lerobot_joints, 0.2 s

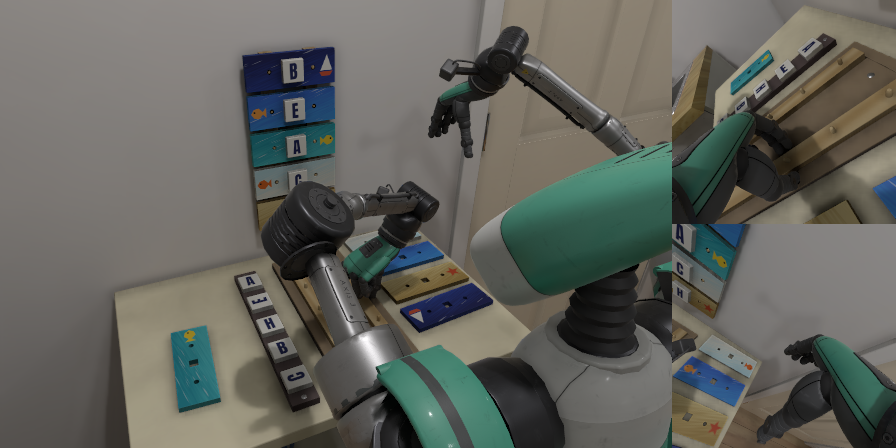R joints 114 40 -68 84 -106 97 -139, 571 -179 1234, 0 0 -100, 100 0 0, 96, tips 15 -12 123, 21 106 124, 4 106 125, -13 107 122, -28 104 102. L joints 122 5 -119 82 105 -102 154, 494 52 976, 0 -2 -100, -2 -100 2, 32, tips 15 -23 124, 23 -70 126, 6 -70 126, -10 -42 59, -22 -41 53. Torso joints 243. Base. Camera -214 417 1617, 79 -35 -51, -41 -91 0
{"right_j1.pos": 114.4, "right_j2.pos": 39.5, "right_j3.pos": -67.9, "right_j4.pos": 84.3, "right_j5.pos": -106.1, "right_j6.pos": 97.4, "right_j7.pos": -139.2, "right_grip.pos": 100, "right_thumb_x.pos": 14.9, "right_thumb_y.pos": -12.0, "right_thumb_z.pos": 123.1, "right_index_x.pos": 21.1, "right_index_y.pos": 105.6, "right_index_z.pos": 124.2, "right_middle_x.pos": 3.9, "right_middle_y.pos": 106.3, "right_middle_z.pos": 125.3, "right_ring_x.pos": -12.6, "right_ring_y.pos": 106.7, "right_ring_z.pos": 121.6, "right_little_x.pos": -28.1, "right_little_y.pos": 104.4, "right_little_z.pos": 102.2, "left_j1.pos": 122.5, "left_j2.pos": 5.3, "left_j3.pos": -119.4, "left_j4.pos": 81.8, "left_j5.pos": 104.8, "left_j6.pos": -102.2, "left_j7.pos": 154.2, "left_grip.pos": 33, "left_thumb_x.pos": 15.2, "left_thumb_y.pos": -22.9, "left_thumb_z.pos": 124.3, "left_index_x.pos": 23.4, "left_index_y.pos": -70.1, "left_index_z.pos": 125.7, "left_middle_x.pos": 6.1, "left_middle_y.pos": -69.9, "left_middle_z.pos": 125.6, "left_ring_x.pos": -9.8, "left_ring_y.pos": -42.0, "left_ring_z.pos": 58.9, "left_little_x.pos": -21.7, "left_little_y.pos": -40.7, "left_little_z.pos": 52.7, "t1.pos": 242.6, "forward.pos": 0.0, "left.pos": 0.0, "turn_left.pos": 0.0}

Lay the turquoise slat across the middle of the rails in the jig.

{"right_j1.pos": 114.4, "right_j2.pos": 39.5, "right_j3.pos": -67.9, "right_j4.pos": 84.4, "right_j5.pos": -106.1, "right_j6.pos": 97.4, "right_j7.pos": -139.2, "right_grip.pos": 100, "right_thumb_x.pos": 14.9, "right_thumb_y.pos": -12.0, "right_thumb_z.pos": 123.1, "right_index_x.pos": 21.1, "right_index_y.pos": 105.6, "right_index_z.pos": 124.3, "right_middle_x.pos": 3.9, "right_middle_y.pos": 106.3, "right_middle_z.pos": 125.3, "right_ring_x.pos": -12.6, "right_ring_y.pos": 106.7, "right_ring_z.pos": 121.6, "right_little_x.pos": -28.2, "right_little_y.pos": 104.3, "right_little_z.pos": 102.2, "left_j1.pos": 122.8, "left_j2.pos": 5.3, "left_j3.pos": -119.2, "left_j4.pos": 81.7, "left_j5.pos": 105.0, "left_j6.pos": -102.6, "left_j7.pos": 154.0, "left_grip.pos": 35, "left_thumb_x.pos": 15.3, "left_thumb_y.pos": -21.8, "left_thumb_z.pos": 124.4, "left_index_x.pos": 23.4, "left_index_y.pos": -71.0, "left_index_z.pos": 125.7, "left_middle_x.pos": 6.0, "left_middle_y.pos": -70.8, "left_middle_z.pos": 125.6, "left_ring_x.pos": -9.8, "left_ring_y.pos": -42.0, "left_ring_z.pos": 62.9, "left_little_x.pos": -20.8, "left_little_y.pos": -39.5, "left_little_z.pos": 57.3, "t1.pos": 242.6, "forward.pos": 0.2, "left.pos": 0.1, "turn_left.pos": 0.0}
